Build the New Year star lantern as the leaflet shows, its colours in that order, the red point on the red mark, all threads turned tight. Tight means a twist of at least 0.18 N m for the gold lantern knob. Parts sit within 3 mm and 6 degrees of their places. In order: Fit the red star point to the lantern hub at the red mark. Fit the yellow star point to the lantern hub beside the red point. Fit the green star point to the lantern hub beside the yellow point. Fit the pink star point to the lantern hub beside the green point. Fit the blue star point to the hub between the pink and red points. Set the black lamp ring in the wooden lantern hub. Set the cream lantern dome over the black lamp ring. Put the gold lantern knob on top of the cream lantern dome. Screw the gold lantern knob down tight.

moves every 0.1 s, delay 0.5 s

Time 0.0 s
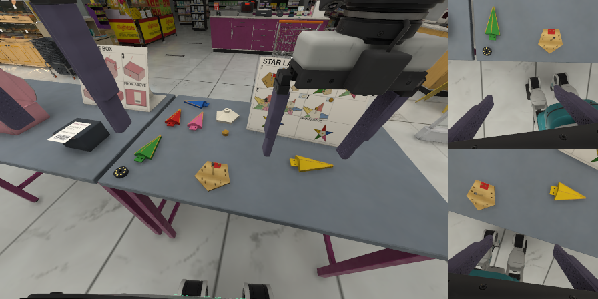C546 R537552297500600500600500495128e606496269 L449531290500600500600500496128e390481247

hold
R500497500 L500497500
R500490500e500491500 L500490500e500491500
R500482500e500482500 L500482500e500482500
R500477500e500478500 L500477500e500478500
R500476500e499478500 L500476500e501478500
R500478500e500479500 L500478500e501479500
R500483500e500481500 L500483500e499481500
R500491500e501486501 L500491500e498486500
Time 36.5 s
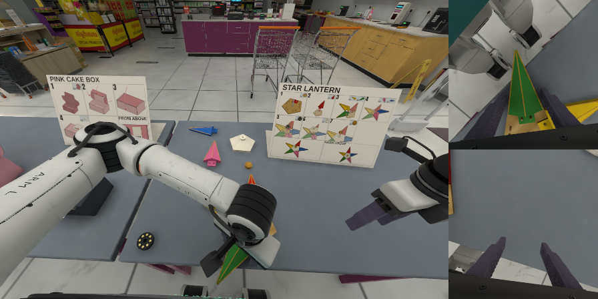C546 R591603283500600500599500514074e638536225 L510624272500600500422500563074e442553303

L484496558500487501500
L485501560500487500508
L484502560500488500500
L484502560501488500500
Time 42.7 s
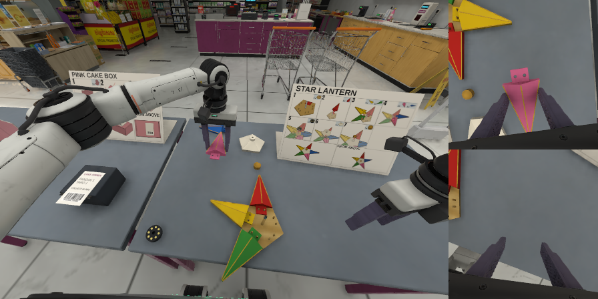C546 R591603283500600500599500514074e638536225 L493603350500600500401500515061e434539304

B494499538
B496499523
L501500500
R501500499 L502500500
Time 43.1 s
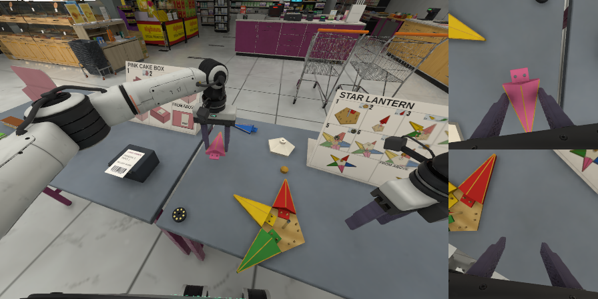C546 R591603283500600500599500514074e637536228 L493603350500600500401500514061e431540302

hold
hold
hold
R488500502 L497493489
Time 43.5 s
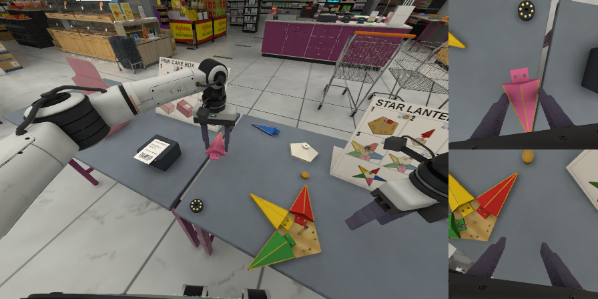C546 R591603283500600500599500514074e638536225 L493603350500600500401500514061e433540304

R474501504 L495485477
R459501507 L491477466500499500500
R448501509 L487473456499498500500
R443501510e479476563 L482472452499498500500
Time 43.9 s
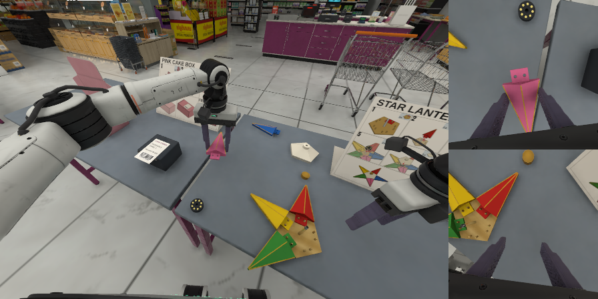C546 R591603283500600500599500514074e638536225 L494603350500600500401500515061e434540304

R442501510e471477563 L477475451
R442502510e464481561 L470479452498499500500e463488485
R442502510500500501497e458486557 L465483454498498500500e458483480
R441501510e453490552 L460489456498498500500e456488476
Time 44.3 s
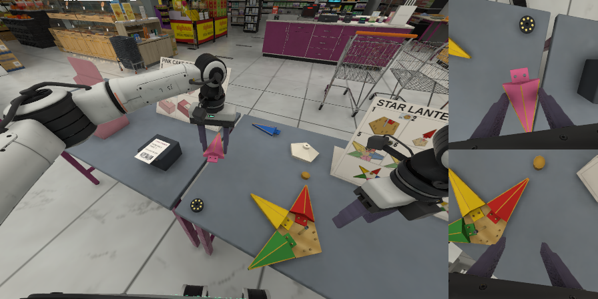C546 R580603285500600500599500514074e636532236 L491597341500600501401500514061e426537304

R441501510e449494546 L456495459498498501500
R441501511e448495539 L452500463
R441501511501500501496 L449504467499498500500
R441501511 L447510473499498500500
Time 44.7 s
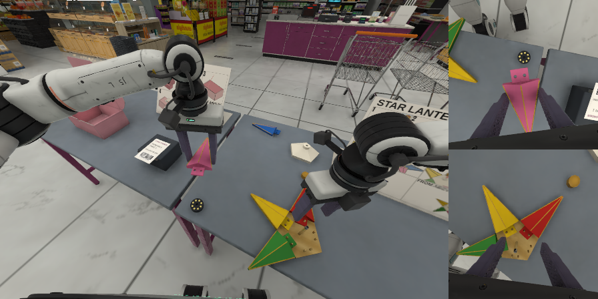C546 R555604289501600500599499514074e623522264 L481586320500600501401500512061e410533299

R442501511 L446515478
R442501511 L446521484499498501500
R442501510e445504512 L447525490
R443501511e447504507 L449527496499499501500
